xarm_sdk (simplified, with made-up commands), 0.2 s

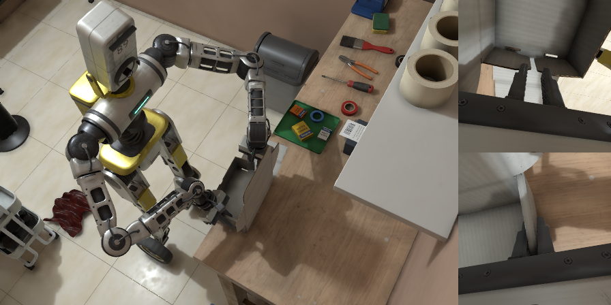R 474 -104 32, 59 4 -80, 8 -100 0, 9. L 441 123 74, -8 -1 -100, -99 -6 9, 22. Base. Camera 901 -565 1560, -33 39 -86, 85 52 -9
right.set_servo_cartesian([474.4, -103.9, 32.4, 179.8, -36.6, 4.6])
right.set_gripper_position(72)
left.set_servo_cartesian([440.8, 122.5, 73.9, 175.1, -0.3, -86.3])
left.set_gripper_position(173)
base.move(0.0, 0.0, 0.0)

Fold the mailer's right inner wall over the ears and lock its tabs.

right.set_servo_cartesian([475.4, -103.3, 12.6, 179.9, -35.1, 5.2])
right.set_gripper_position(68)
left.set_servo_cartesian([441.4, 124.0, 62.3, 174.2, 0.0, -86.1])
left.set_gripper_position(189)
base.move(0.1, 0.1, 0.0)
